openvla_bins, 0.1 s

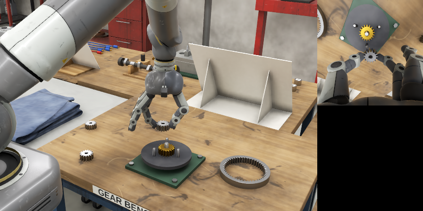R 15 51 1170, -1 91 42, -100 -4 5, 33, tips 0 -28 175, 30 94 176, 0 28 177, -30 96 176. Base. Camera 1500, 1 -91 -42

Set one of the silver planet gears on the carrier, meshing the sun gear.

131 131 127 128 128 128 31 128 128 128 128 128 128 128 128 128 128 128 128 128 128 128
